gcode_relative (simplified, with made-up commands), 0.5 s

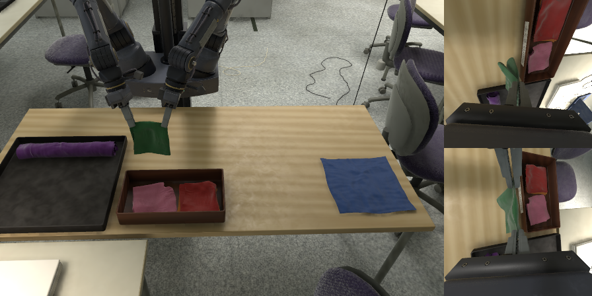R 565 -74 201, 33 29 -90, 94 -1 34, 3. L 566 39 200, 32 -30 -90, 94 -2 34, 4. Base. Camera 1500 194 927, -74 3 -67, 3 100 1

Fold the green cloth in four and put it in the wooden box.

T1 G91 G1 X68.4 Y2.0 Z-0.4 A0.0 B-10.7 C0.0 S0.0
T2 G91 G1 X68.3 Y1.5 Z-0.1 A-0.5 B-10.8 C0.6 S6.1
